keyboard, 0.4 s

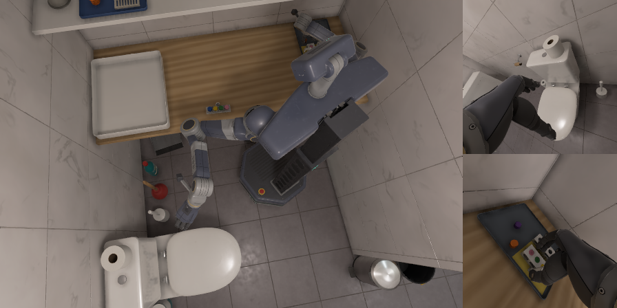R 444 1275 1067, 0 100 0, 87 0 50, 50, tips 15 14 125, 24 80 126, 6 80 125, -10 41 66, -21 39 60. L -190 1190 90, 0 100 0, 65 0 76, 96, tips 15 12 123, 21 -106 124, 4 -106 125, -13 -107 122, -28 -104 102. Base. Camera 2205, 0 96 29, 100 0 0

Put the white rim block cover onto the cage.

R> d90 f29 w15 e16
